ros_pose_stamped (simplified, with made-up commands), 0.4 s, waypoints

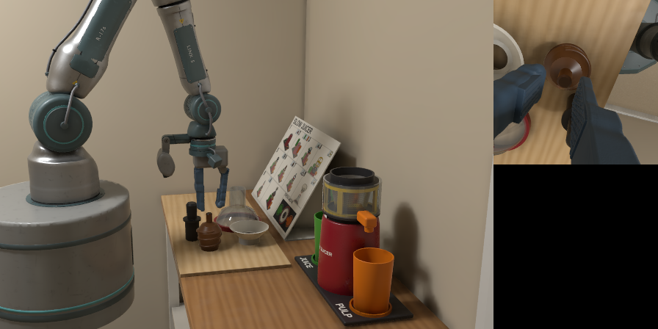R 363 -33 128, 0 0 -100, -95 31 0, 30. Camera -261 -1336 610, 48 84 -25, 87 -50 0
pose: {position: {x: 0.3633, y: -0.0328, z: 0.1283}, orientation: {x: 0.585, y: -0.811, z: -0.001, w: 0.001}}
gripper: {position: 0.0302}

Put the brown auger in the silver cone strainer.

pose: {position: {x: 0.3667, y: -0.0331, z: 0.0986}, orientation: {x: 0.585, y: -0.811, z: -0.001, w: 0.001}}
